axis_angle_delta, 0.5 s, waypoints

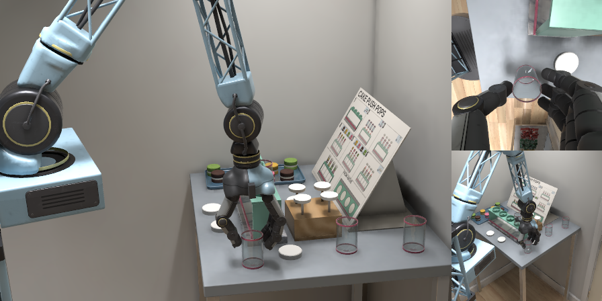R 500 -107 76, 3 -1 -100, 96 -27 3, 48, tips 0 -37 176, 30 34 178, 0 34 178, -30 34 178. Base. Camera -34 -1367 761, 34 88 -33, 93 -37 -4

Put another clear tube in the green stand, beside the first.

position: 0.0 0.0 0.2; gripper: 3.0; thumb: 0.0 1.0 -0.2; index: 0.0 -0.6 -0.1; middle: 0.0 -0.7 -0.1; ring: 0.0 -0.6 -0.1
base: 0.0 0.0 0.0
